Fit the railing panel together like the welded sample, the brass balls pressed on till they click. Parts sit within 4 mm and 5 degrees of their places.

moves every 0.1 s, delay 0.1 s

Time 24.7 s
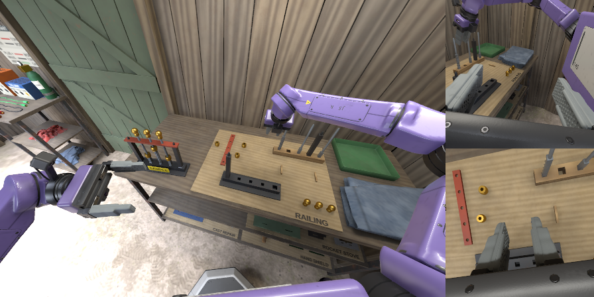C546 R557606376512590543596500472032e604547290 L451579296599507509509508401094e372604216 E495546

R565502524
R565502524
R565502524
R565501524
R565501524
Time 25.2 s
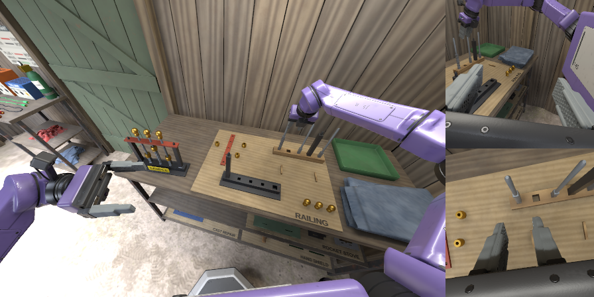C546 R584607386513589543596500472035e611552286 L451579296599507509509508401094e372604216 E495546

R564501524501500500500
R559501522
R551500519
R536500514
R520500508
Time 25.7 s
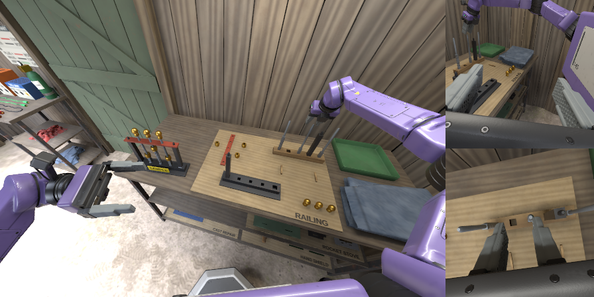C546 R608607395513589543596500472035e612556288 L451579296599507509509508401094e372604216 E495546

hold
hold
hold
hold
R501515503
R502530505
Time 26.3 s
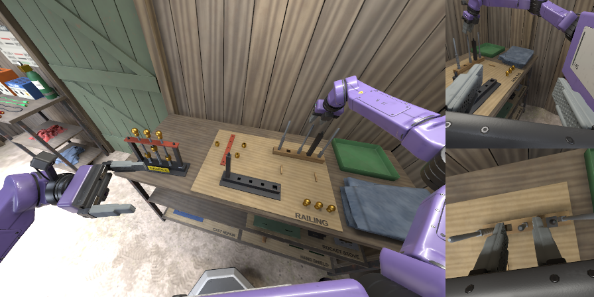C546 R611607397513589544596500472035e611557289 L451579296599507509509508401094e372604216 E495546

R502539507
R502537507
R501525505
R500513502
hold
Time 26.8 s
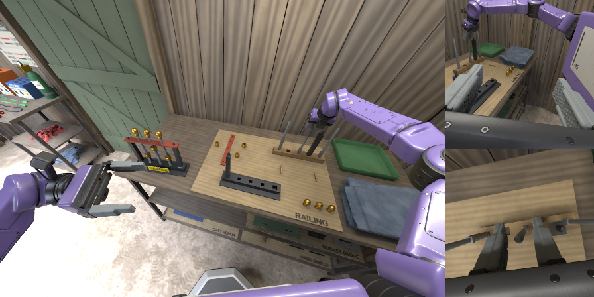C546 R612620399513589544596500472035e610562291 L451579296599507509509508401094e372604216 E495546

R499501499500500500465
hold
hold
hold
R501498500
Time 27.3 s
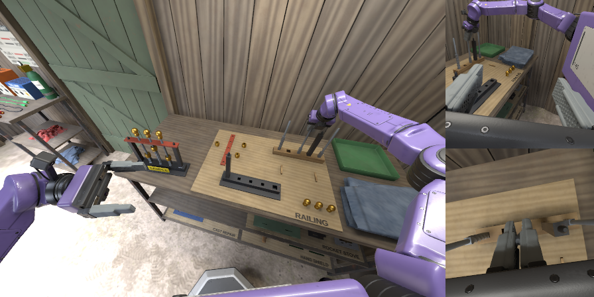C546 R612621399513589544596500472009e610562292 L451579296599507509509508401094e372604216 E495546

R501486500
R498473499
R485466493
R469467485
R452477476
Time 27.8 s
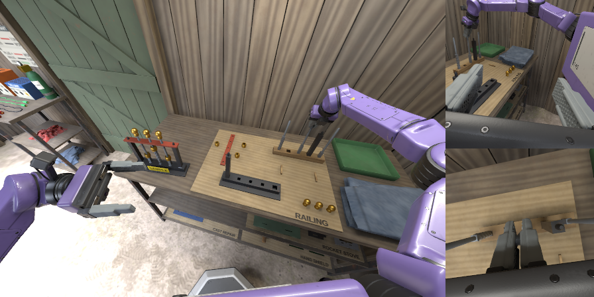C546 R610613398514589544596499472010e610560291 L451579296599507509508508401094e371604216 E495546

R440485470
R436494468
R434498467
R433500467
R432500466
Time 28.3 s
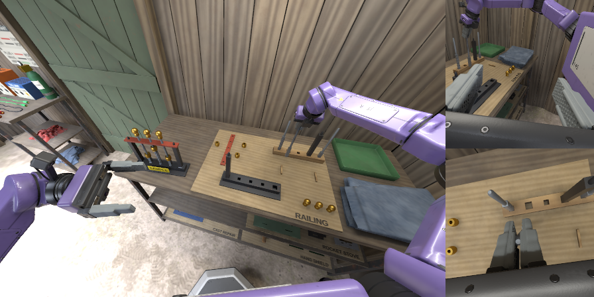C546 R586609387513589544596500472009e612554286 L451579296599507509508508401094e372604216 E495546

R432500465
R432500466
R433500466
R433500467
R434500466
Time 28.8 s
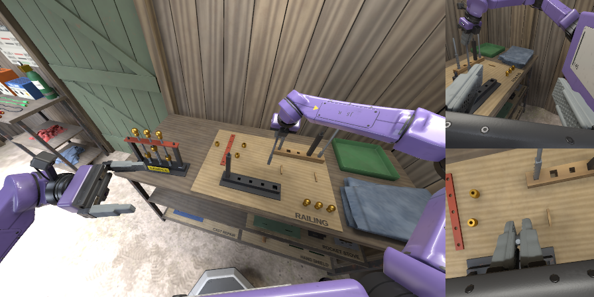C546 R559609373513589544596500471009e608548287 L451579296599507509508508401094e372604216 E495546

R433500466
R434500466
R435500467
R442500471
R452500476
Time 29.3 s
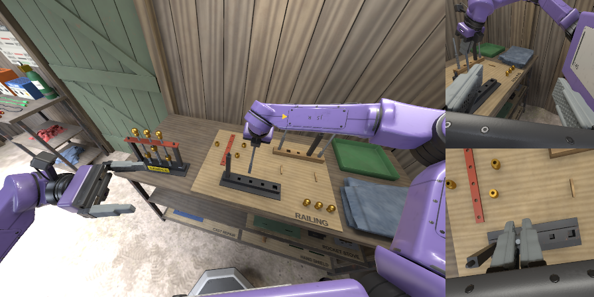C546 R532609360513589544596500472009e596543293 L452579296599507509508508401094e372604216 E495546

R469500484
hold
R495500497
hold
hold
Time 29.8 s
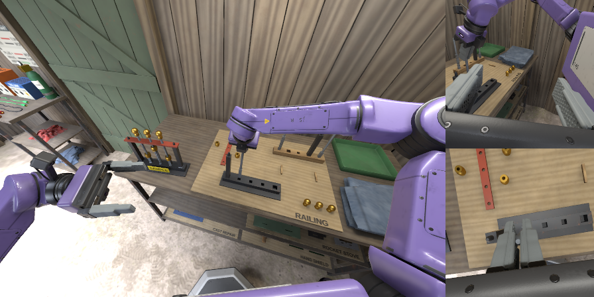C546 R521609355513589544596500472009e588540297 L451579296599507509508508401094e372604216 E495546

hold
R500503499
R500507499499499500500
R500511499
R500512500
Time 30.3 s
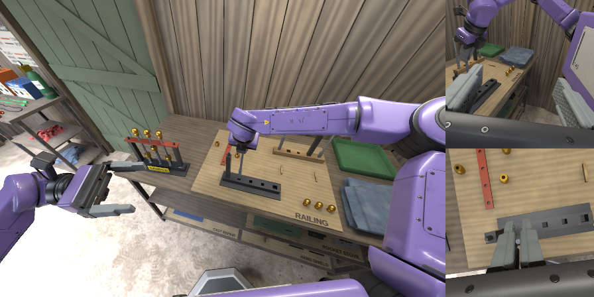C546 R521611355513589543596500472009e588541297 L451579296599507509509508401094e372604216 E495546

R500514500
R500515499
R500515499
R500513499
R500509500
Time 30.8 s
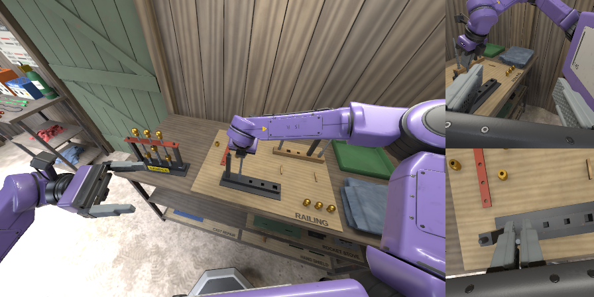C546 R521617355513589543596500472009e588543298 L451579296599507509509508401094e372604216 E495546

hold
hold
R500500499
hold
hold
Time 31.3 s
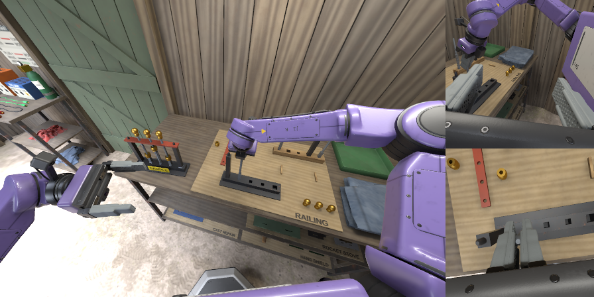C546 R521619355513589543596500472009e588544299 L451579296599507509508508401094e372604216 E495546

R500501500500500501513
hold
hold
hold
R501492501
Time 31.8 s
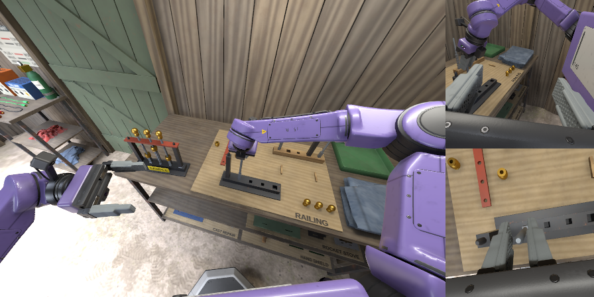C546 R521619355512589543596500473022e588544299 L451579296599507509509508401094e372604216 E495546

R501479504500498500500
R504473516500494500504
R507478533500490500500
R509495548500487500504
R507518554500485500500
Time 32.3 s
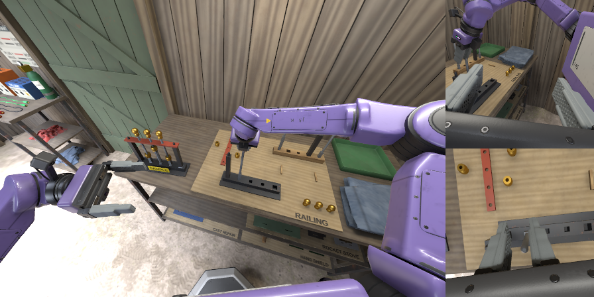C546 R523612361509589544598500479030e589543298 L451579296599507509509508401094e372604216 E495546

R504537553500484500504
R500548549501484500500
R498554545501484500503
R497556542501485500500
R497559539501485500504
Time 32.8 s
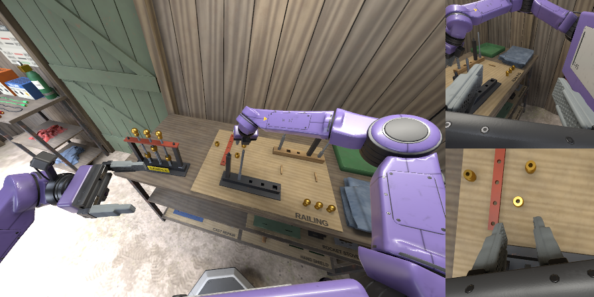C546 R524627382499590544600500501037e587554304 L451579296599507509509508401094e372604216 E495546

R497560537501485500500
R497558530501485500500
R497552521501487500500
R498540512501490500500
R498524505
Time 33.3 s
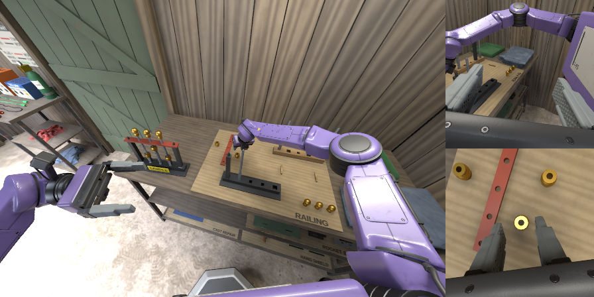C546 R523650394491590543598500521041e580571310 L451579296599507509509508401094e372604216 E495546

R499511501501498501503
hold
hold
R500500500500500500500
hold
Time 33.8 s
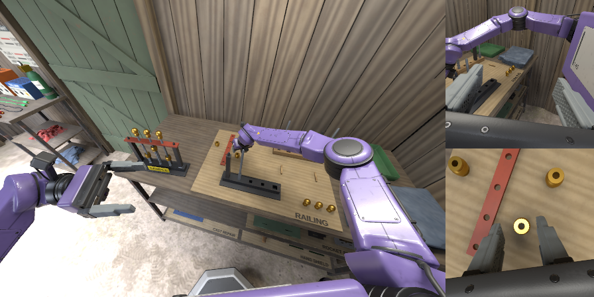C546 R522654395489589544597500524044e579575311 L451579296599507509509508401094e372604216 E495546

hold
hold
hold
R499516502
R498531505
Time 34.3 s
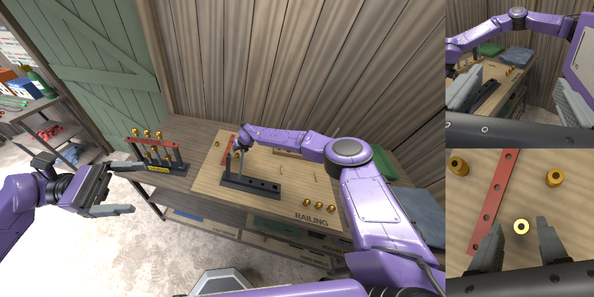C546 R522654395489589544597500524044e578575311 L451579296599507509508508401094e372604216 E495546

R498540506
R498537507
R499526505
hold
hold
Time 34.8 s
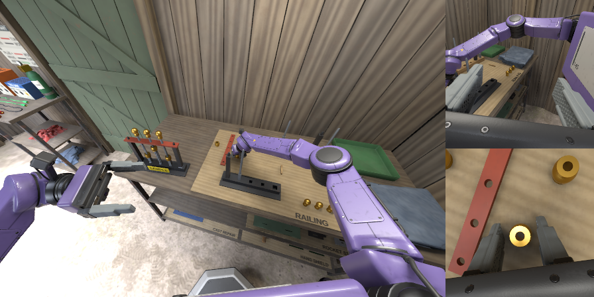C546 R522667398489589544597500524044e573583312 L451579296599507509509508401094e372604216 E495546

R500500500500500500460
R500500500500500500460
R500500500500500500460
R500500500500500500490
R500497500500500500490
R500484500500502500490
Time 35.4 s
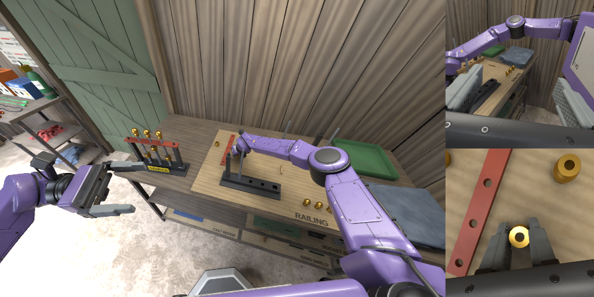C546 R521668398489589544597500524026e573584312 L451579296599507509508508401094e372604216 E495546

R501468499500503500500
R501450495500506500500
R501438489500508500500
R502432481500511500500
R502432473500513500500
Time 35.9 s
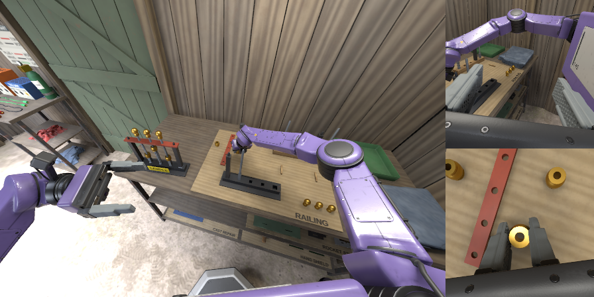C546 R522655396491589544598500519026e576575311 L451579296599507509508508401094e372604216 E495546

R503436465500515500500
R503439460499516500500
R503441455499517499500
R503442453499517499500
R503443452499518499500
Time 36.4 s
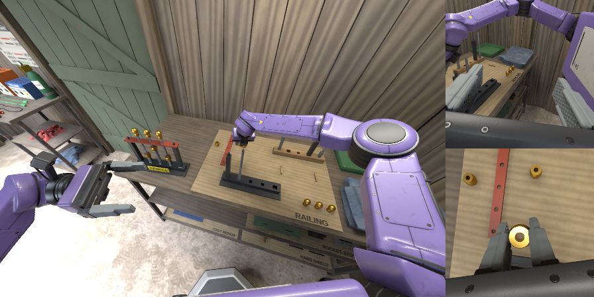C546 R522629383500589546600500499026e584557306 L451579296599507509508508401094e372604216 E495546

R503445452500518500500
R503451457500516500500
R502460464499513500500
R501474477499509499500
R501486488
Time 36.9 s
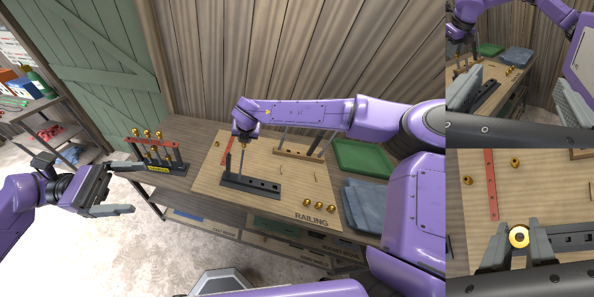C546 R523607365510589544597500476026e588542298 L451579296599507509508508401094e372604216 E495546

R500495496
hold
hold
hold
R497500487500500501505
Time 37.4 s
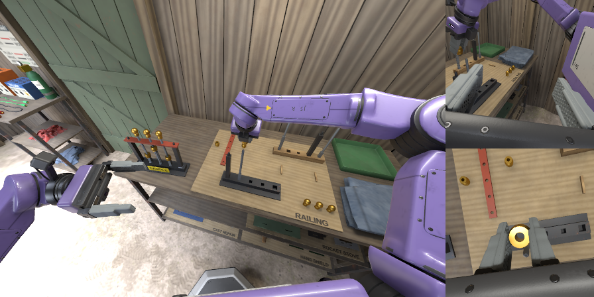C546 R523604362513589543596499472026e587540297 L451579296599507509508508401094e372604216 E495546

R494501477
R494503475
R496505481
R498509489
R499511495
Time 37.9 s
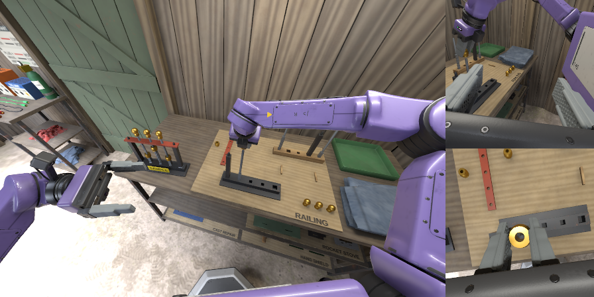C546 R522605355512589543596500472026e589539296 L451579296599507509508508401094e372604216 E495546

R499514498
R500516500501499500500
R500524500505499499500
R500532500510500497500
R499538500515500496500
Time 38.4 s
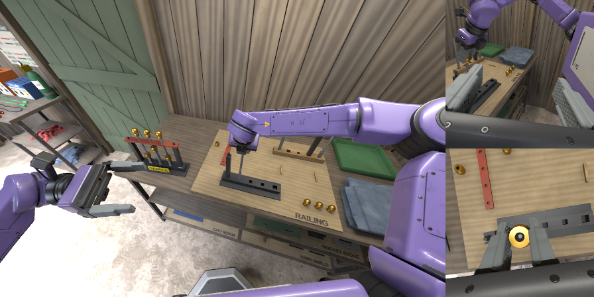C546 R521612355513588546596500472026e589541297 L451579296599507509508508401094e372604216 E495546

R499540500516500495500
R499542500517500495500
R500542500517500496500
R500543500517500496500
R500543500516499496500
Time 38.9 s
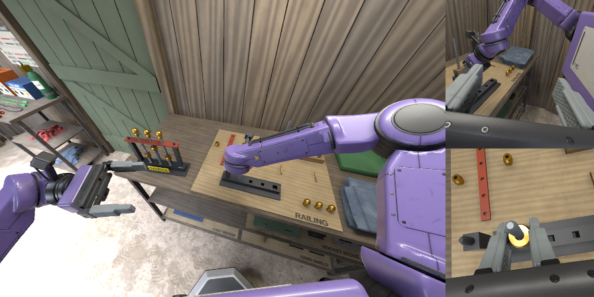C546 R521629355519574564596500472027e582545302 L452579296599507509509508401094e372604216 E495546

R500543500511499497500
R500542500
R500534500
R500524499
R500513499
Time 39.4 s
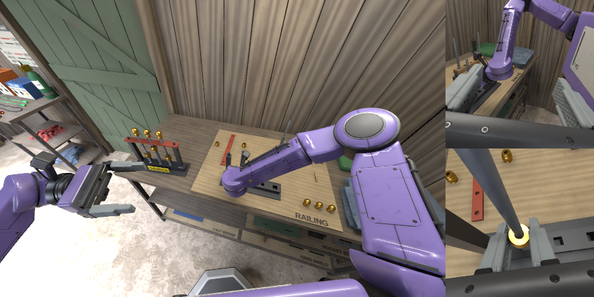C546 R521645355521566573596500472026e573552308 L452579296599507509509508401094e372604216 E495546

hold
hold
R500500500
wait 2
R501500500500500500515
hold
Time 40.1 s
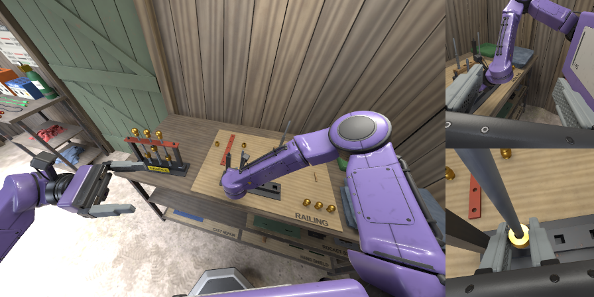C546 R521647355520566573596500473026e572555309 L451579296599507509508508401094e372604216 E495546

hold
hold
R500492499498500500500
R499478499495500501500
R499460498491500503500
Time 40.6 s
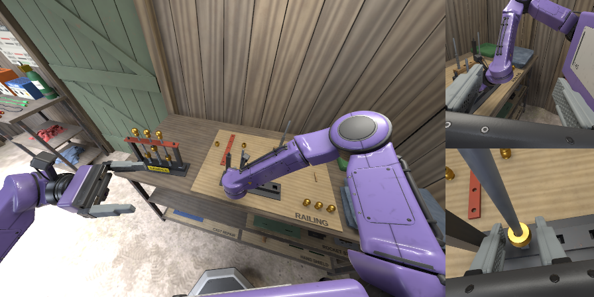C546 R521647355520566572596500473041e572554308 L451579296599507509509508401094e372604216 E495546

R499445497487500504500
R500436497483500505500
R499432497482500505500
R501431503481500505497
R502433510482500505500
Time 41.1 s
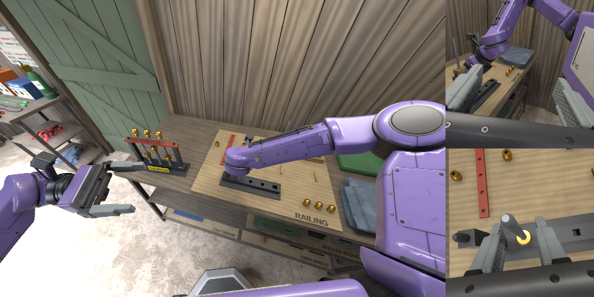C546 R521626354517579559596500472041e584545301 L451579296599507509508508401094e372604216 E495546

R510446524485500505500
R521466539490500503500
R535484548495500502500
R547495550
R555499547
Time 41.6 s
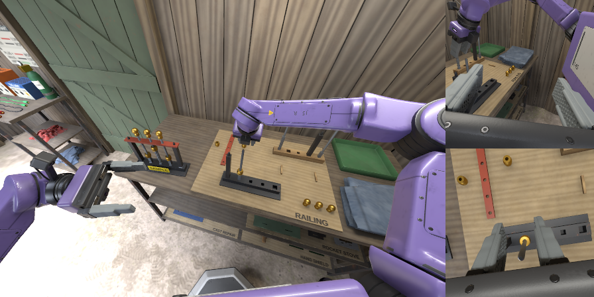C546 R527607364512589544596500472038e590542297 L452579296599507509509508401094e372604216 E495546

R560500543
R562501540501500500497
R562501539
R562501540
R562501540
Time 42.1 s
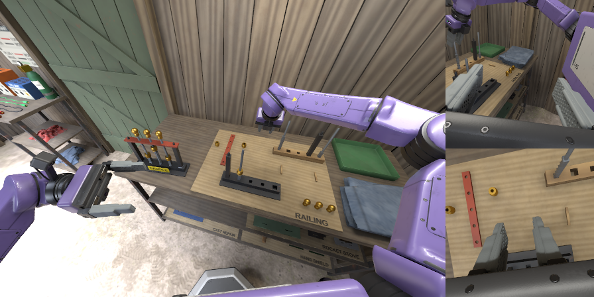C546 R550607382512589543596501472035e598547295 L451579296599507509509508401094e372604216 E495546

R563501540
R562500539
R558500536
R550500532
R537500523
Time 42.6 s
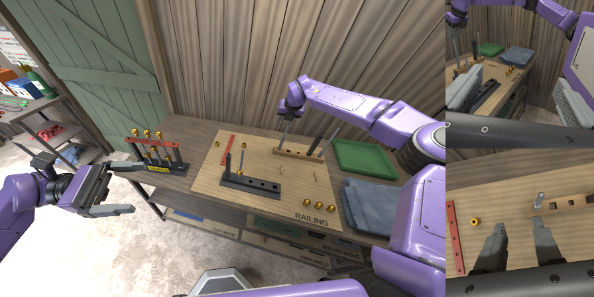C546 R575607398512589543596501473035e600553296 L451579296599507509509508401094e372604216 E495546

R521500514
hold
hold
hold
hold
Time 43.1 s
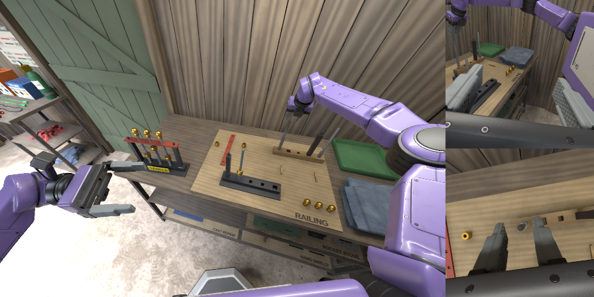C546 R585607404512589544596501473035e599556299 L451579296599507509509508401094e372604216 E495546

R500515503500501499500
R501530506
R501539507499501499500
R502537507
R501525505
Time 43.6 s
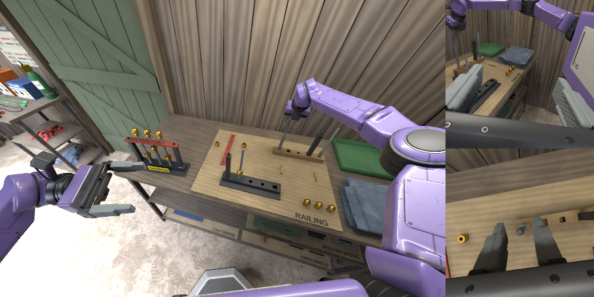C546 R585614406513589543596500472035e597559300 L451579296599507509509508401094e372604216 E495546

hold
R500504500
R500501499500500500465
hold
R500500500
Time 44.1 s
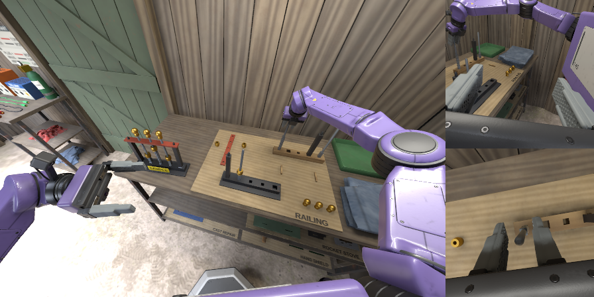C546 R585621407513589543596500471021e596562302 L451579296599507509509508401094e372604216 E495546

hold
R500498500
R500486500
R498473498
R489465488
R478467475
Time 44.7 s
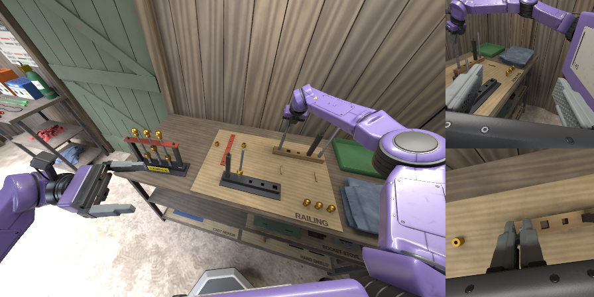C546 R585618406513590542596499471009e596560301 L451579296599507509509508401094e372604216 E495546

R466476461
R458486451
R454494447
R452498445
R451500445
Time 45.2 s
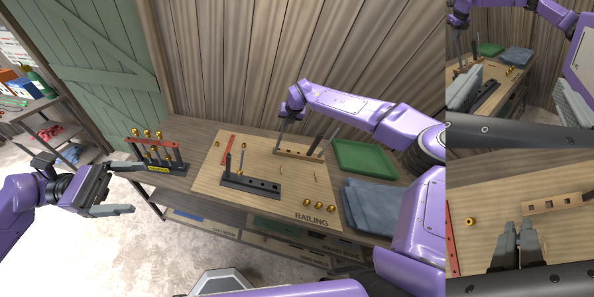C546 R572609393513589543596499471009e602552294 L451579296599507509508508401094e372604216 E495546

R451501444
R451500444
R451500444
R451500444
R452500446
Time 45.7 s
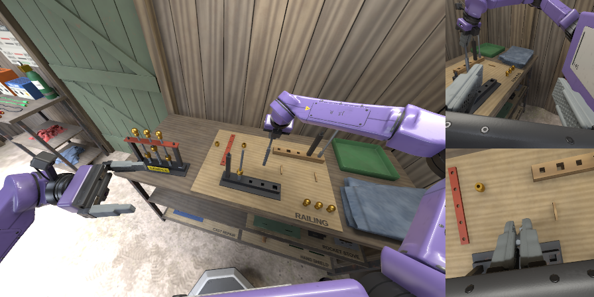C546 R553609370513589543596499471009e605546289 L451579296599507509508508401094e372604216 E495546

R457501451
R464500460
R477500473
R488500486
hold
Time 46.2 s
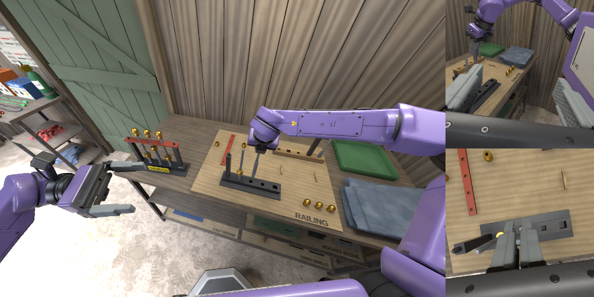C546 R536609352513589543596499471009e601542290 L452579296599507509508508401094e372604216 E495546

hold
hold
hold
R499503499500499500500
R499507498499499501500
R500511498
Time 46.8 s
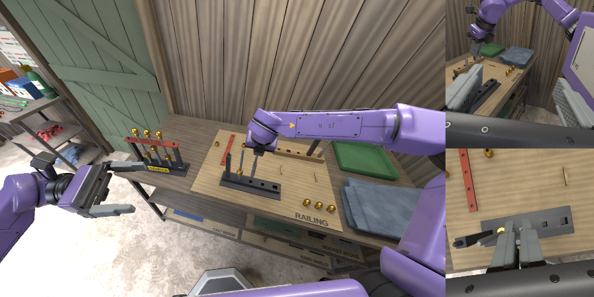C546 R535610351513589543596499472009e601542290 L451579296599507509508508401094e372604216 E495546

R501512499
R500514499
R500515500
R500515499
R500514500
